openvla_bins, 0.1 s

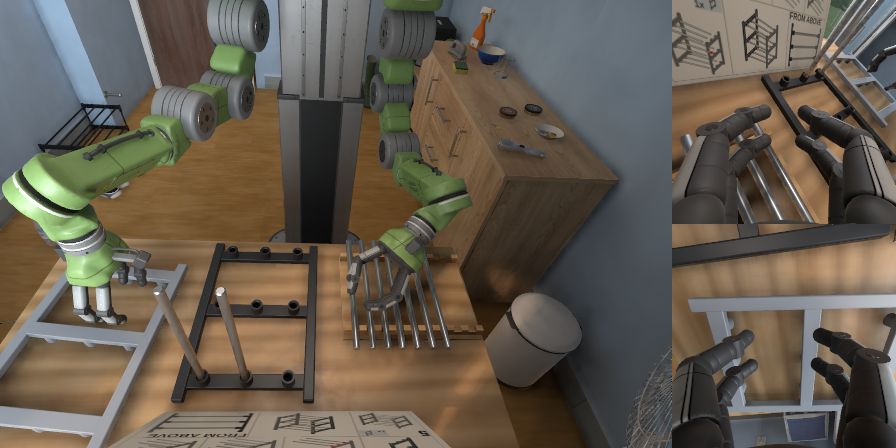R -388 133 642, -6 71 70, -7 70 -71, 61, tips 18 -39 147, 18 39 147, -18 39 147, -18 -39 147. L 49 135 669, -67 73 -9, -74 -67 8, 27, tips 19 22 146, 18 -21 146, -18 -22 147, -18 21 147. Base. Camera 666, 6 -71 -70

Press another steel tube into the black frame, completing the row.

128 128 128 128 128 128 125 128 128 128 128 128 128 128 128 128 128 128 128 145 124 137 141 129 125 55 128 128 128 128 128 128 128 128 128 128 128 128 128 128 128
